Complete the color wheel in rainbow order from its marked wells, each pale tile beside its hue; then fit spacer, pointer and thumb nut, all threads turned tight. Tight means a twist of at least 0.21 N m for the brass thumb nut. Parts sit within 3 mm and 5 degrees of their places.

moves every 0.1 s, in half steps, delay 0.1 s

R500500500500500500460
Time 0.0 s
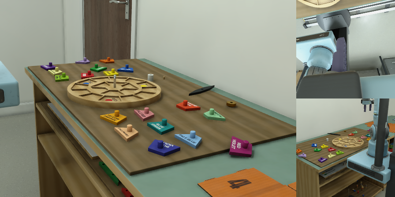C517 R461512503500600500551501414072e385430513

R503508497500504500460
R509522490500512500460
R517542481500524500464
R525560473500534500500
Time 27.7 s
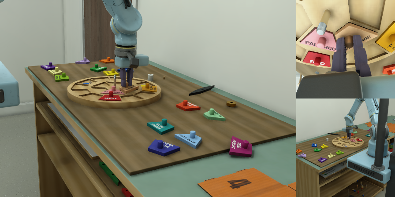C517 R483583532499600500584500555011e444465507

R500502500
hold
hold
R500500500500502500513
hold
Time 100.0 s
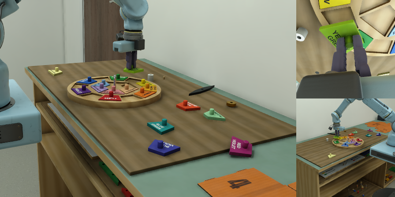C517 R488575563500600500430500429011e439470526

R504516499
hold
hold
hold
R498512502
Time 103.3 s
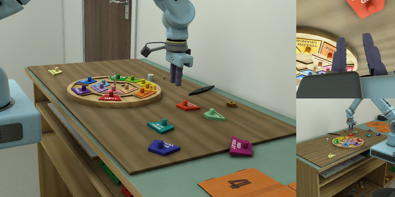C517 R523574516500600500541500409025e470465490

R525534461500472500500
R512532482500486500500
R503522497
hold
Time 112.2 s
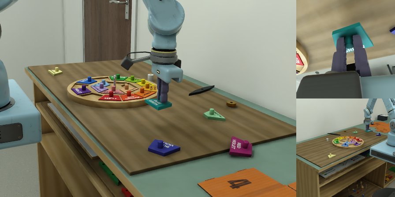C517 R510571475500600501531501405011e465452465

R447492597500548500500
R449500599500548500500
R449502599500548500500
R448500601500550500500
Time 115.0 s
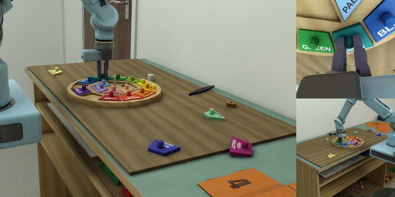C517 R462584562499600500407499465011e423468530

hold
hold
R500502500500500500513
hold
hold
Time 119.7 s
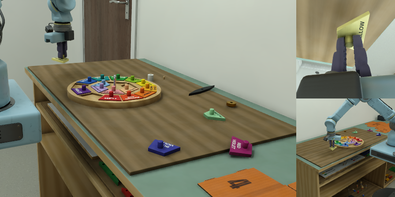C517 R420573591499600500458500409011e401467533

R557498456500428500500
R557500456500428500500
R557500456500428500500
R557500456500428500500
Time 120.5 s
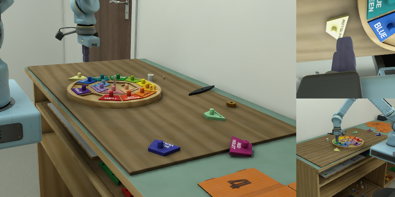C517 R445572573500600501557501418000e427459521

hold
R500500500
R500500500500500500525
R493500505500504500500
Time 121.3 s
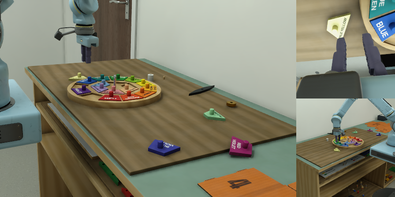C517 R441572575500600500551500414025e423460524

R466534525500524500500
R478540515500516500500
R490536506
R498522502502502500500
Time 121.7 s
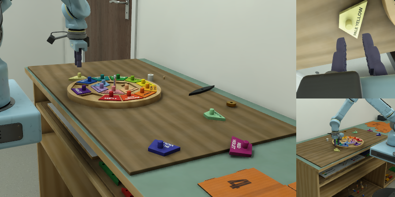C517 R434579579500600500538500408025e419465530

hold
hold
hold
R508512502
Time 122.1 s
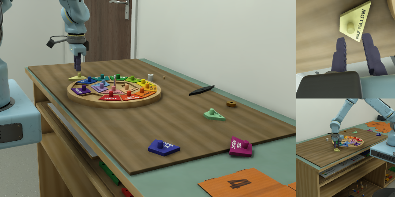C517 R434581579500600500538501407025e419466530

R512524503
R510528502
R504522499500500500496
R500516498
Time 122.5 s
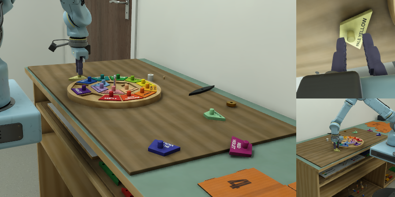C517 R436585580500600500538500407025e421469532

R500510498500500500478
R500504498
hold
hold
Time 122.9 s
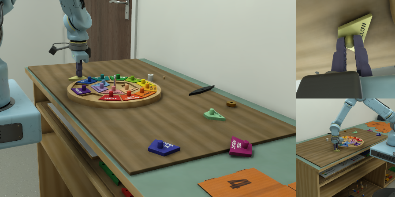C517 R436587579500600500538501407012e422470533

R500498500
R500480500
R502458498500498500500
R512440491500484500500
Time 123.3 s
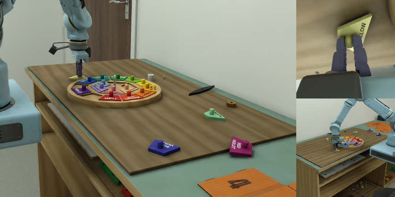C517 R436585579500600500538501408011e421467531

R525436479498468500500
R543450467498450500500
R555472459500436500500
R560488454500428500500
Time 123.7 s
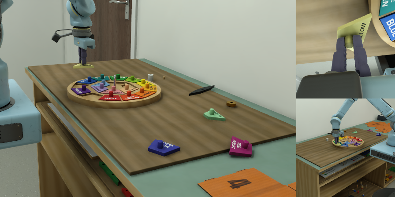C517 R441574575500600500558500418011e425461524

R558496454500428500500
R558500454500428500500
R560502454500428500500
R560500454500428500500
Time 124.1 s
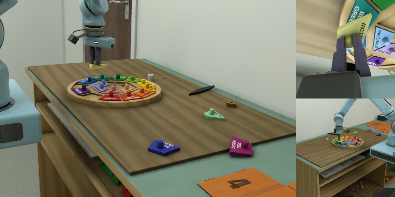C517 R456572564499600500594501466011e441458513

R560500454500428500500
R560500452500428500500
R558500454500428500500
R558500454500428500500
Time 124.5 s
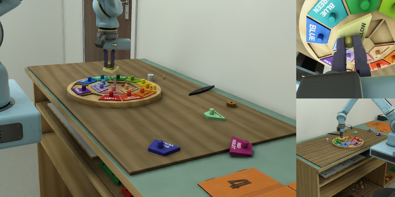C517 R469572554499600500598501519011e453458503

R558502454500428500500
R552508461500438500500
R542514469500448500500
R527522480500466500500
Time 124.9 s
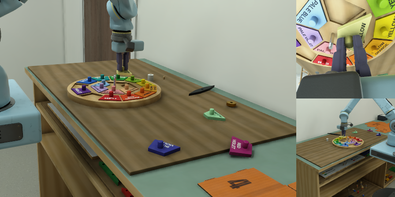C517 R480573546499600500580501560011e461460495

R515524489500482498500
R505516497
R500506498500498500500
hold
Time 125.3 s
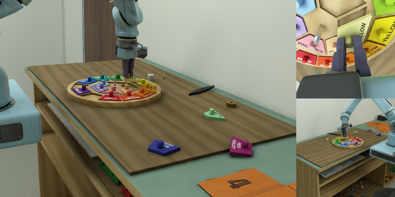C517 R483577543500600500569500573011e465463494

R500500500
hold
R498510500500502500500
R498520500
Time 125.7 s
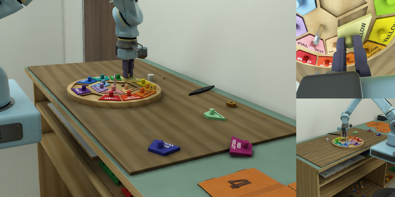C517 R483577543499600500568500573011e466463494

R498522500500502500500
R500520500
R500518500
R500516500
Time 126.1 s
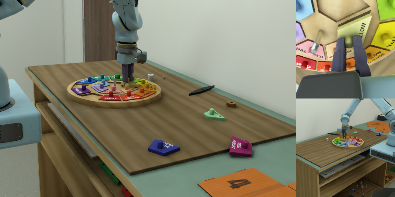C517 R483582543499600500569500572011e467466496

R500510500
R500504500
hold
hold
R500500500500500500514
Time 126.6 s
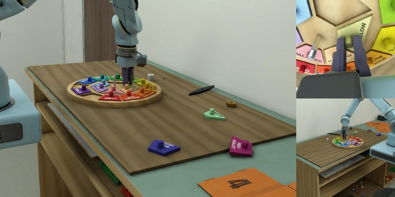C517 R483584543499600500569500572011e467467497

hold
hold
hold
R498486500
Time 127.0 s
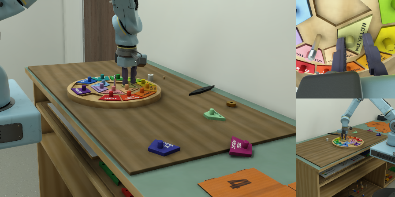C517 R483584543499600500569500572025e467467497

R497458497
R509446486500510500500
R531456470500526500500
R556474453500540500500
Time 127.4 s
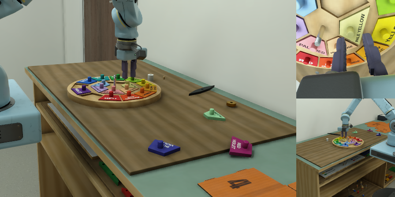C517 R484577542500600500571500570025e465462493

R569488442500550500500
R576496435500558500500
R579500434500560500500
R579500434500560500500
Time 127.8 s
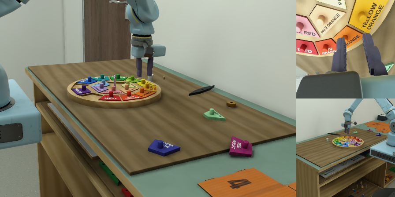C517 R500573529500600500594500535025e469461483

R578500436500558500500
R577500434500558500500
R577500434500558500500
R579500434500560500500
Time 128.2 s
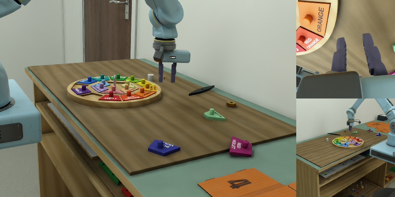C517 R517573514499600501600501491025e474463477

R579500434498560500500
R579502434498558500500
R579502434500558500500
R569512442500552500500
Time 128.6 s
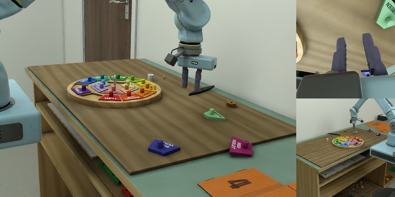C517 R532573502500600500589500453025e478467474

R556526451500542500500
R536534469500528500500
R518534486500514500500
R505524497
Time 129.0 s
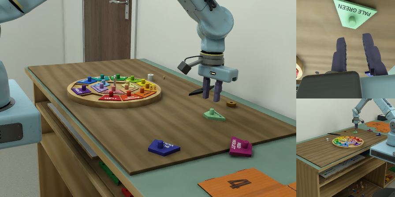C517 R545578492499600500570501428025e485475471

hold
hold
R500500500
hold
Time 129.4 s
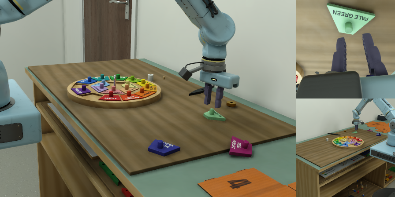C517 R545581491499600500568501427025e486477471

R503508505
R506520512
R508526512
R505524505
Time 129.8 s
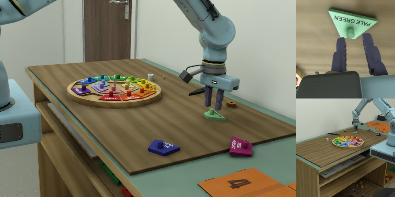C517 R546585493499600500568501427025e488480472

R502518498500500500496
R500514498
R500508498
hold
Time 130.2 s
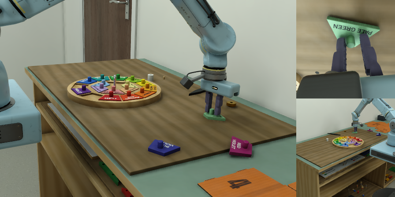C517 R546588493499600500568501427021e489482472

hold
R500500500500500500479
hold
hold
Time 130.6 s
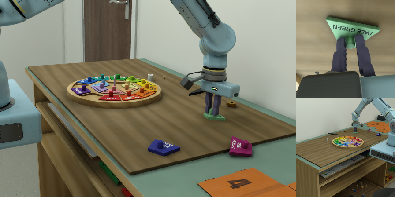C517 R547588493499600500568501427012e489482472

hold
R500496500
R500478500
R498458502
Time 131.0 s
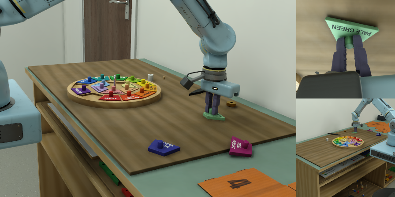C517 R547587493499600500568501427011e489482472

R488440509500494500500
R475436521500488500500
R455450537500478500500
R437470551500468500500
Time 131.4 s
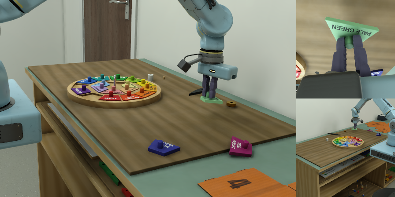C517 R541574497499600500575501433011e482472473

R427488557500464500500
R427496557500464500500
R427500559500464500500
R427500559500464500500
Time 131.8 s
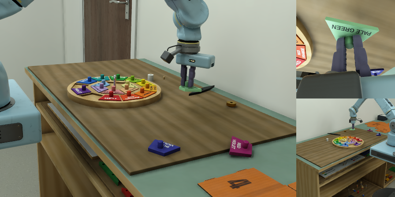C517 R525572509500600500590500456011e475465478

R425500559500464500500
R427500557500464500500
R427500557500464500500
R427500559500464502500
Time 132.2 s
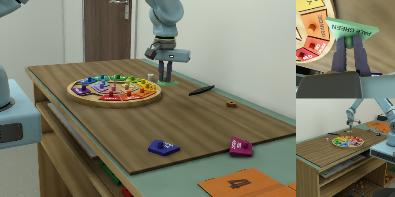C517 R509572522500600500598500482011e468460484

R427500559500464500500
R427500559500464500500
R427500557500464500500
R427500559500464500500
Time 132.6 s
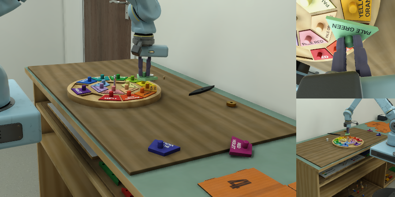C517 R493572534500600500600500509011e463458491

R427500557500466500500
R427502557502466502500
R435508551502468502500
R447516541500474500500
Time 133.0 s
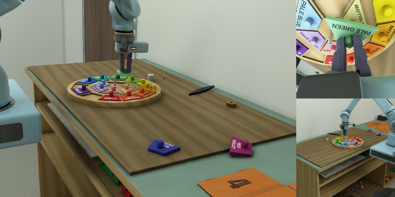C517 R477573546499600500594501534011e458458498

R469522526500484500500
R485524513
R497516503
hold
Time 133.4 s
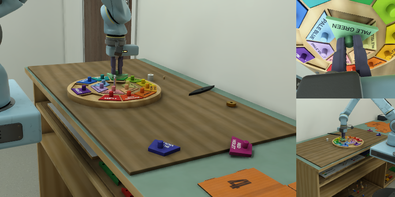C517 R473577550499600500591501541011e457461502

hold
R500510500500496498500
R498520500500494498500
R498522500500496500500
R500518500
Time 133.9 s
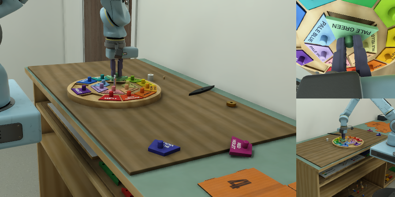C517 R473580550500600500590500543011e458463504

R500518500
R500516500
R500510500
hold
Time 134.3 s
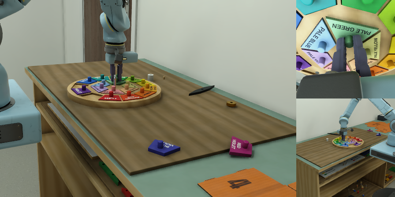C517 R473584550499600500590500544011e459465505

hold
R500502500500500500513
hold
hold
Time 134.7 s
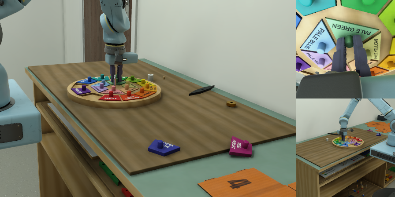C517 R473584550500600500590500544018e459465505

hold
hold
hold
R500484498
R498458498
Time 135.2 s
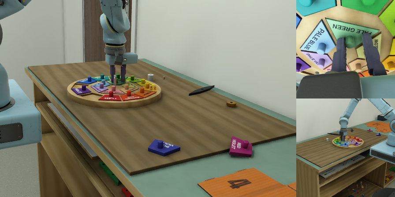C517 R473583550499600500590500544024e459464505

R499440485500506500500
R506438464500516500500
R517452436500528500500
R526474412500538500500
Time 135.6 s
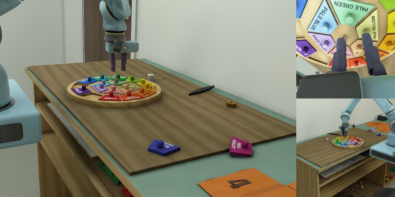C517 R474571542500600500594500533024e455455495

R532492398500544502500
R532498395500548502500
R533500393500548500500
R530500394500546500500
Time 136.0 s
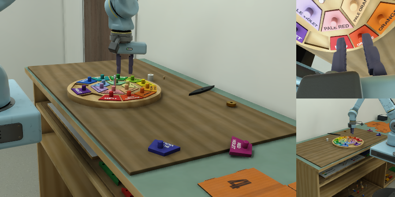C517 R481569522499600501600501503024e455450486

R530500394498548500500
R530500394498548500500
R530500396500546500500
R533500393500548500500
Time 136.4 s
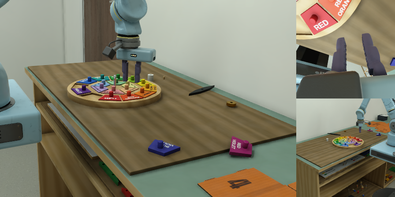C517 R488569500500600500595500468024e456447475

R533502393500548502500
R532500395500546500500
R533500393498548500500
R530500394498548500500
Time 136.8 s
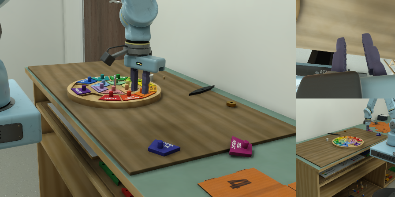C517 R495569476500600501577501436024e458447463

R532500395500548500500
R530500394500546500500
R530502394500546500500
R532508397500546500500
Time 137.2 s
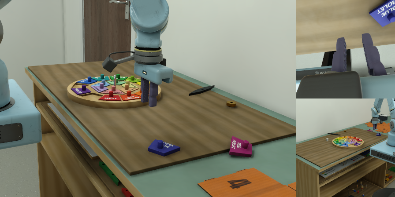C517 R503570451500600501546501411024e461448449

R527522408498542500500
R519544437498530500500
R512550466500516500500
R506544483
